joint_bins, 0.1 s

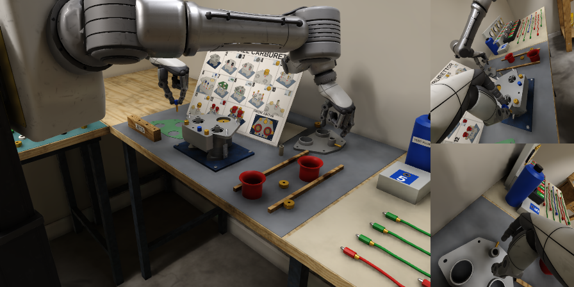R joints 73 49 -89 74 73 -86 144, 741 -380 69, 8 18 -98, -15 -97 -19, 35, tips 13 16 134, 16 86 136, 6 47 80, -11 43 71. L joints 106 48 -129 137 3 -31 104, 438 -5 167, 2 -5 -100, -47 88 -5, 1, tips 16 -38 134, 17 -61 135, 7 -49 68, -11 -47 60. Torso joints 761. Base. Camera -285 -764 537, 68 58 -45, 64 -77 -2

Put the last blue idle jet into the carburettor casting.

128 128 128 128 128 128 128 86 128 128 128 128 128 128 128 128 128 128 128 128 128 115 134 125 137 116 135 1 128 128 128 128 128 128 128 128 128 128 128 128 129 128 128 128
